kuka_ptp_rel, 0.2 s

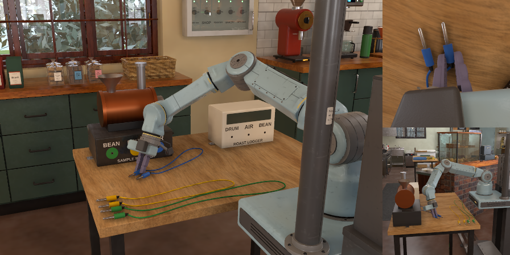R joints -3 72 48 75 -40 55 -92, 570 363 815, -23 39 -89, 87 50 0, 12. Torso joints 528. Camera -625 671 1344, 88 -36 -30, -38 -93 0

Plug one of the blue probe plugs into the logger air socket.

PTP_REL {A1 0.78, A2 -1.64, A3 0.29, A4 2.01, A5 0.49, A6 -0.61, A7 1.12}
GRIP(0.0)
